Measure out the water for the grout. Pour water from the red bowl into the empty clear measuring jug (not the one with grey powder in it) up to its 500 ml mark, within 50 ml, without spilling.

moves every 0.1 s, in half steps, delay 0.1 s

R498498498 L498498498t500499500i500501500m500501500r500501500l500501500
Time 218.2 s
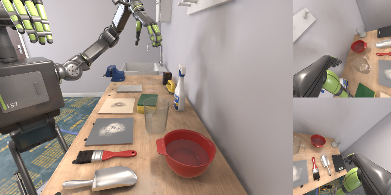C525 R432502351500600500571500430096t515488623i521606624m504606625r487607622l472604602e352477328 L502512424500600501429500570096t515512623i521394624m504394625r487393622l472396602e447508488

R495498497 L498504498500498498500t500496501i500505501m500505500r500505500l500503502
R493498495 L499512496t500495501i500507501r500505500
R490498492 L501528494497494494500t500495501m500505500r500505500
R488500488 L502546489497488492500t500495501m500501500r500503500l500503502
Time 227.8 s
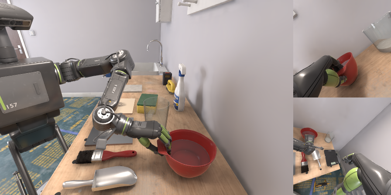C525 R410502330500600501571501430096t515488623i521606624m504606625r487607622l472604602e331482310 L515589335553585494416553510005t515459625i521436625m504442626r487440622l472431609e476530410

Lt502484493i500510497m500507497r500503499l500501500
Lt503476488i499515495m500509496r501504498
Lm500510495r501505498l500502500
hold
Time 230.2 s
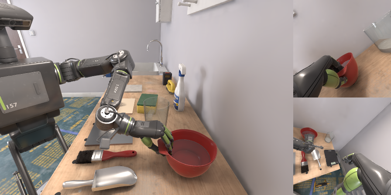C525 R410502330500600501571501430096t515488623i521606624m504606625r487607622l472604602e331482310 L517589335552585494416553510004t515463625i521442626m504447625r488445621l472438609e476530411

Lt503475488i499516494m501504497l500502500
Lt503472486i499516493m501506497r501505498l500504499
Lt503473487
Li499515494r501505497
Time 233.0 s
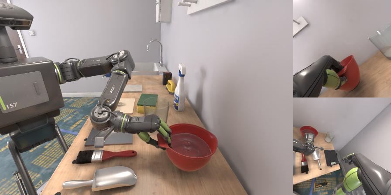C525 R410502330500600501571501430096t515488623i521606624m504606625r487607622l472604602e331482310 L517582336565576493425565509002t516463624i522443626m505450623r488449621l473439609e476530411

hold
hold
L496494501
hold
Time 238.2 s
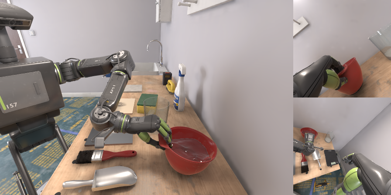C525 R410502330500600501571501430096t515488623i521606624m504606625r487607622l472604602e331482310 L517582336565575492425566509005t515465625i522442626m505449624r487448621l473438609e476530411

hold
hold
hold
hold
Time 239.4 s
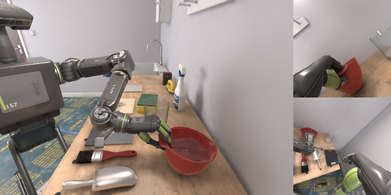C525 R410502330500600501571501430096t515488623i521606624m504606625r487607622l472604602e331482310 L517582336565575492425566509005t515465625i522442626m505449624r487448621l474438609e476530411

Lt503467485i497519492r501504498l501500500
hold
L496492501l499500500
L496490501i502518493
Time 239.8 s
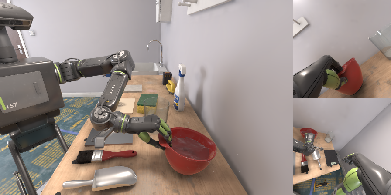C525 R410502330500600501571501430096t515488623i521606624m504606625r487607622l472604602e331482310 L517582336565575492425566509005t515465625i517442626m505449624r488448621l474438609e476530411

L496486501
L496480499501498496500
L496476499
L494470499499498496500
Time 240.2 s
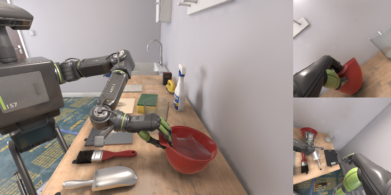C525 R411502330500600501571501430096t515488623i521606624m504606625r487607622l472604602e331482310 L517581336565575493425566508005t516465625i522442626m505449624r488447621l473438609e476529411

L492462501501496496500
L492456503501494496500
L491452504502494498500e493480497
L487448506502492498500e491474498
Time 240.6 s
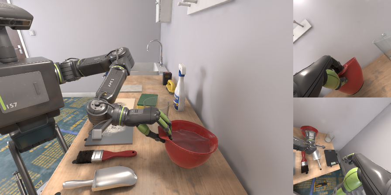C525 R410502330500600501571501430096t515488623i521606624m504606625r487607622l472604602e331482310 L516573336565575496425566506005t516465625i522442626m505448624r488447621l473437609e475527411

L483444509501492496500e489470498
L478444514501492496500e490470502
L475444521501490496500e493474505
L470444526501488496500e493474507
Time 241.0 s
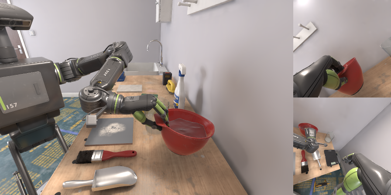C525 R410502330500600501571501430096t515488623i521606624m504606625r487607622l472604602e331482310 L513563338565576500424565502005t516465625i522442626m505448624r488447622l473437609e473521411

L467448530501488496500e491472508
L462452536502488498500e492474512
L459456540504488497500e490472514
L453460543504488497500e484460513
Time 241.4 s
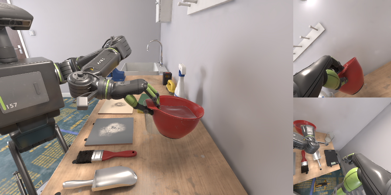C525 R410502330500600501571501430096t515488623i521606624m504606625r487607622l472604602e331482310 L506553346565576506424565496005t516465625i522442626m505448624r488446622l473437609e472515414

L451464546500488500500e476446513
L449468546498488502500e472442515
L450472548499488504500e469444518
L454476547501488506500e467446518
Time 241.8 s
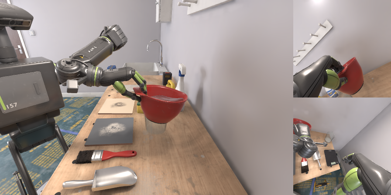C525 R410502330500600501571501430096t515488623i521606624m504606625r487607622l472604602e331482310 L498547354563577510423563490005t516465625i522442626m505448624r488446622l473437609e468505418

L455480545501488508500e465446519
L457484541499490506500e464452517
L460490536499490504500e468460514
L465492533501492504500e470466512
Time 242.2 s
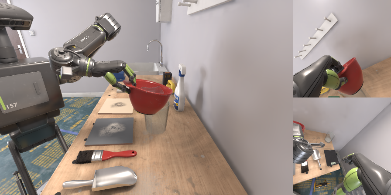C525 R410502330500600501571501430096t515488623i521606624m504606625r487607622l472604602e331482310 L487544366555582514420557482005t516465625i522442626m505448624r488446622l473437609e461494423

L471494528503492504500e471468507
L474494525502492502500e472472505
L477496520502494500500e476476502
L483498515e480482502
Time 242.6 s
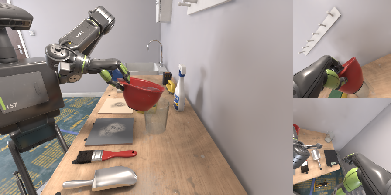C525 R410502330500600501571501430096t515488623i521606624m504606625r487607622l472604602e331482310 L482544372551584517419554477005t516465625i522443626m505448624r488446622l473437609e455488425

L486498513504496497500e482484499
L487494508504496497500e485488497
L489494504e491492498
L492496503e497496496
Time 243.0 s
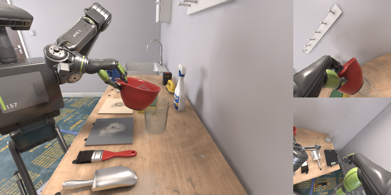C525 R410502330500600501571501430096t515488623i521606624m504606625r487607622l472604602e331482310 L480545374550585519419553475005t516465625i522442626m505448624r488446622l473437609e451485426

Le498496498
hold
hold
hold
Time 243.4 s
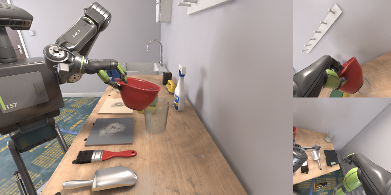C525 R410502330500600501571501430096t515488623i521606624m504606625r487607622l472604602e331482310 L479545375550585519419553475005t516465625i522443626m505448624r488446622l473437609e451484426

hold
hold
L496494501502500498500
hold
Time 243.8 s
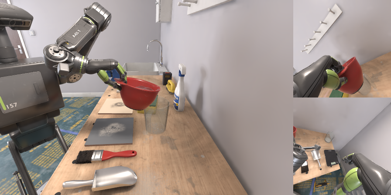C525 R410502330500600501571501430096t515488623i521606624m504606625r487607622l472604602e331482310 L479545375550585519419553475005t516465625i522443626m505448624r488446622l473437609e451484426

L496492501
L496490501
L498488500500498498500
L498484502500498500500
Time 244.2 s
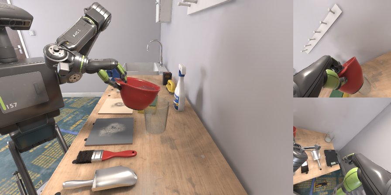C525 R410502330500600501571501430096t515488623i521606624m504606625r487607622l472604602e331482310 L479545375549585519419553475005t516465625i522443626m505448624r488446622l473437609e451484426

L500480502500500500500
L501478504498500502500
L501478504498500502500r501507496l500501500
L500480502498500502500
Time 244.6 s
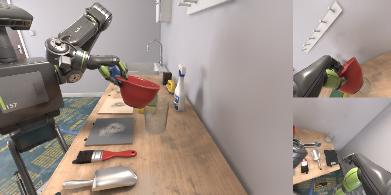C525 R410502330500600501571501430096t515488623i521606624m504606625r487607622l472604602e331482310 L480542375546587518417549473005t516465625i522443626m505448624r488445622l473437609e451484429

L500482502499500504500
L500486502497500505500
L500488502497500505500r501505498l500501500
L500488502499500504500
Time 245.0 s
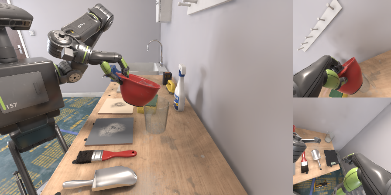C525 R410502330500600501571501430096t515488623i521606624m504606625r487607622l472604602e331482310 L481540375542589515415545472005t516465625i522443626m505448624r488447621l473438609e452485432

L501488504499500506500
L501488504497500507500e501500514
L500488502497500505500e500500512
L500490502497500505500e502502512
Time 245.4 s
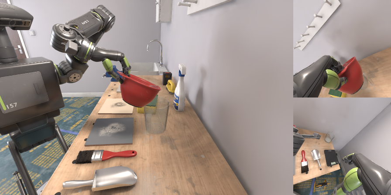C525 R410502330500600501571501430096t515488623i521606624m504606625r487607622l472604602e331482310 L482539376535593513412537471005t516465625i522443626m505448624r488446622l472438609e453485435

L500490502497500505500e502502512
L500488502499500504500e502500510
L498488502499500504500t503467485l501501500e502500510
L498490502499500504500e501502508
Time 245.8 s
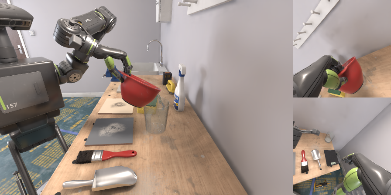C525 R410502330500600501571501430096t515488623i521606624m504606625r487607622l472604602e331482310 L482538376530595510410531470004t516465625i522443626m505448624r488446622l472438609e454486438

L498490500499500504500e501502506
L498490500498500502500e501500506
L496490501498500502500e501500506
L496492501498500502500e501502506
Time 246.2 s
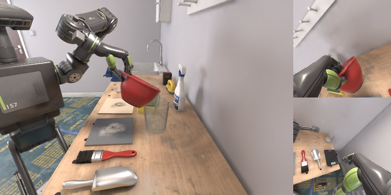C525 R410502330500600501571501430096t515488623i521606624m504606625r487607622l472604602e331482310 L483538376525596508409527470004t516464625i522443626m505448624r488446622l473438609e455487440

L498492500498500502500e501502506
L498490500498500502500e501500506
L496490503498500502500e501500504
L496490503498500502500e501500504
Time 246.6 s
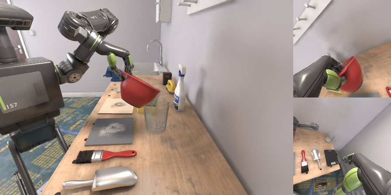C525 R410502330500600501571501430096t515488623i521606624m504606625r487607622l472604602e331482310 L483537376521598505407522469003t516464625i522443626m505448624r488446622l473438609e456488442

L498492500499500504500e501500504
L498492500e501500504
L498492500498500502500e501502504
L498490500498500502500e501502504
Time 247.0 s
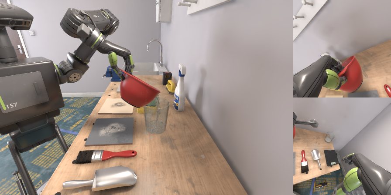C525 R410502330500600501571501430096t515488623i521606624m504606625r487607622l472604602e331482310 L483537377517598504407518469003t516463625i522443626m505448624r488446621l473438609e456489443

L498490502499500504500e501502504
L498492502499500504500e501500504
L498492502498500502500t502470485i498516494m500503498r500506497l501502499e501500504
L498492500498500502500e501502504
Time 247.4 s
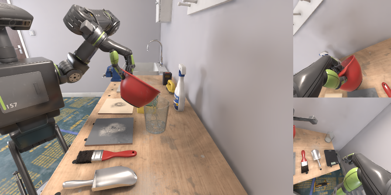C525 R410502330500600501571501430096t515488623i521606624m504606625r487607622l472604602e331482310 L483536377512599502406512468002t516463624i522443625m505448624r488446621l473438609e457489444

L498492500498500502500e500502502
L500492500498500502500t502471486i498518493r501506497l500499500e501502504
L500490502499500504500e503502504
L501492504e503502504
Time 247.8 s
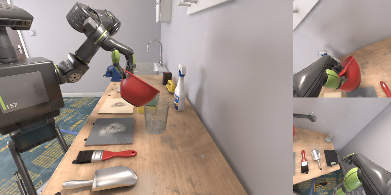C525 R410502330500600501571501430096t515488623i521606624m504606625r487607622l472604602e331482310 L484536377509600500406509468001t516461624i521442626m505448624r488447621l474439609e457490445

L501492504498500502500e501502504
L500492502499500504500e501502506
L500490502499500504500t501472487r501504498l499499500e503502504
L500492502498500502500e503502504
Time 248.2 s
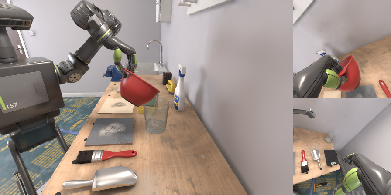C525 R410502330500600501571501430096t515488623i521606624m504606625r487607622l472604602e331482310 L485535377504600498405503468001t516461624i519442626m505449624r488448620l474439609e458491447

L503492504498500502500e501504506
L503492504499500504500e501504504
L503492504499500504500e501502504
L500492502
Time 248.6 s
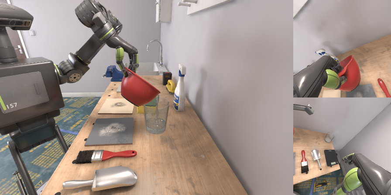C525 R410502330500600501571501430096t515488623i521606624m504606625r487607622l472604602e331482310 L486535378500600496405499468001t515461624i519442626m505448624r489447621l473438609e459492448

hold
hold
L496494501502500500500
hold
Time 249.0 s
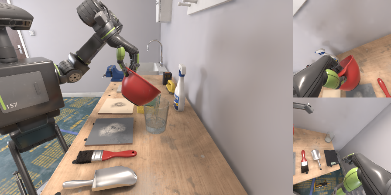C525 R410502330500600501571501430096t515488623i521606624m504606625r487607622l472604602e331482310 L486535378500600495405498468000t515461624i519443626m505448624r489447621l473438609e459493448

hold
hold
hold
L496494499498500502500
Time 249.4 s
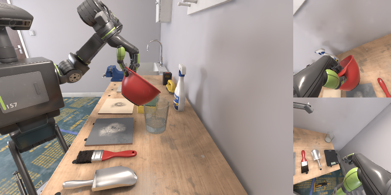C525 R410502330500600501571501430096t515488623i521606624m504606625r487607622l472604602e331482310 L486535378499600496405498468000t515461624i519443626m505448624r489447621l473438609e459493448

L496494499497500505500
L498494500495500505500
L498494500495500507500
L496496501495502507500
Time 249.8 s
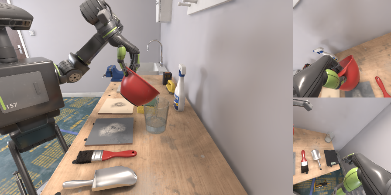C525 R410502330500600501571501430096t515488623i521606624m504606625r487607622l472604602e331482310 L486535378495600492406492468000t515461624i519443626m505448624r489447621l473438609e460494449

L496498501497502507500
L500496500497500507500
L502494502495500507500
L503492504495500507500
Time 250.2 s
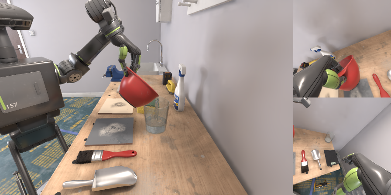C525 R410502330500600501571501430096t515488623i521606624m504606625r487607622l472604602e331482310 L486535378488599489406485469000t515461624i519443626m505448624r489447621l473438609e461495451

L505492505497500507500t502473487m500504498r500504498
L505490505497500507500
L505492505497500507500
L507492505497500507500
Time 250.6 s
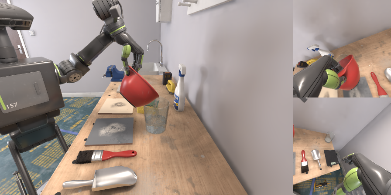C525 R410502330500600501571501430096t515488623i521606624m504606625r487607622l472604602e331482310 L488534379482597486407479469000t515460624i519443626m504448624r488446621l473438609e462497452

L507492505497500507500
L507492505495500507500
L507494505496500509500
L507494505498500509500
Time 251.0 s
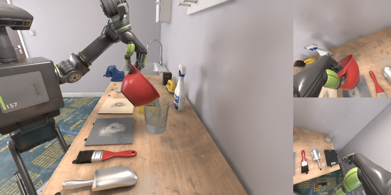C525 R410502330500600501571501430096t515488623i521606624m504606625r487607622l472604602e331482310 L490533380476596483409472470000t515460624i519443625m504448624r488446621l473438609e463499453

L505492503497500507500
L498494500498500500500
L489498496503500493500
L478500492508500486500
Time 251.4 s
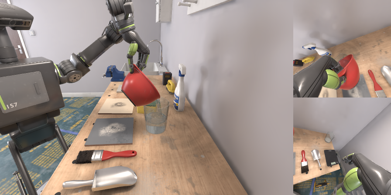C525 R411502330500600501571501430096t515488623i521606624m504606625r487607622l472604602e331482310 L491533380473594481410468471000t515460623i519443625m504448624r488446621l473438609e464500454

L473502489511500480500e486480490
L469506487512500475500e483474487
L467506486513500473500
L472506489515500471500
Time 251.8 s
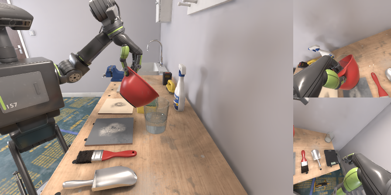C525 R410502330500600501571501430096t515488623i521606624m504606625r487607622l472604602e331482310 L486535378488599489406485469000t515460623i519443625m504448624r488446621l473437609e461496451

L478506492515500471500
L484506493513500473500
L487504494511500473500t503474488r500504498
L489504498510500478500
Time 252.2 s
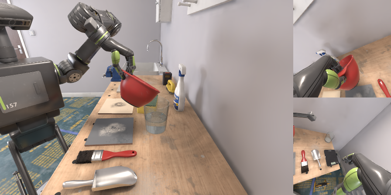C525 R410502330500600501571501430096t515488623i521606624m504606625r487607622l472604602e331482310 L483537376506600498405505469000t515460624i519443625m504448624r488446621l473437609e458491446

L492502499509500482500
L494500499
hold
hold
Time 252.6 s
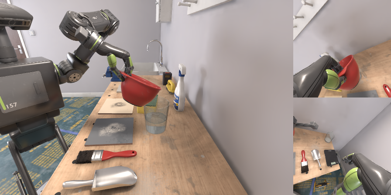C525 R410502330500600501571501430096t515488623i521606624m504606625r487607622l472604602e331482310 L482538376519598503407519470000t515460624i519443625m504448624r488446621l473437609e457489443

L498496500500500498500
hold
hold
hold
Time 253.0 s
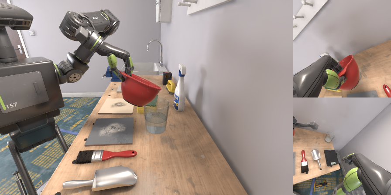C525 R410502330500600501571501430096t515488623i521606624m504606625r487607622l472604602e331482310 L482539376519598503407519470000t515460624i519443625m504448624r488446621l473437609e457489442

hold
hold
hold
hold
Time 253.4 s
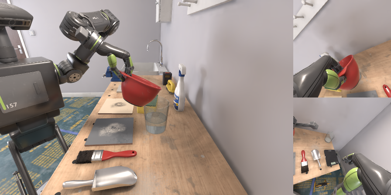C525 R410502330500600501571501430096t515488623i521606624m504606625r487607622l472604602e331482310 L483538376519598503407519470000t515460624i519443625m504448624r488446621l473438609e457489442

hold
hold
hold
hold
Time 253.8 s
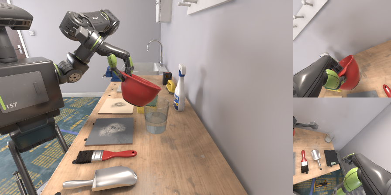C525 R410502330500600501571501430096t515488623i521606624m504606625r487607622l472604602e331482310 L482538376519598503407519470000t515460624i519443625m504448624r488446621l473438609e457489442

hold
hold
hold
hold
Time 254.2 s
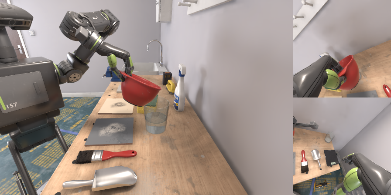C525 R410502330500600501571501430096t515488623i521606624m504606625r487607622l472604602e331482310 L482538376519598503407519470000t515460624i519443625m504448624r488446621l473437609e457489442

hold
hold
hold
hold
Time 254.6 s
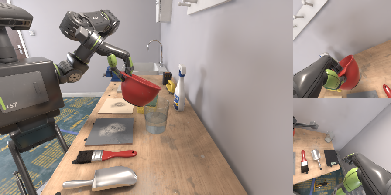C525 R410502330500600501571501430096t515488623i521606624m504606625r487607622l472604602e331482310 L482538376519598503407519470000t515460624i519443625m504448624r488446621l473437609e457489442

hold
hold
hold
hold
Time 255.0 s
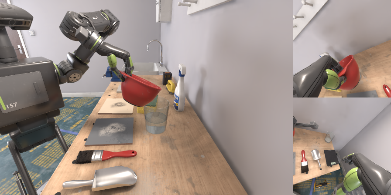C525 R410502330500600501571501430096t515488623i521606624m504606625r487607622l472604602e331482310 L483538376519598503407519470000t515460624i519443625m504448624r488446621l473438609e457489442

Lt502475489i501519493m500505498r500503499
hold
hold
Lt503474488i500516494m500503498
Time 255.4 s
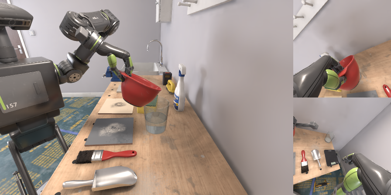C525 R410502330500600501571501430096t515488623i521606624m504606625r487607622l472604602e331482310 L482538376519598503407519470000t514461624i521444626m504449624r487446621l473437609e457489442

hold
Li499514494r501504498
hold
Li498513495l499501500
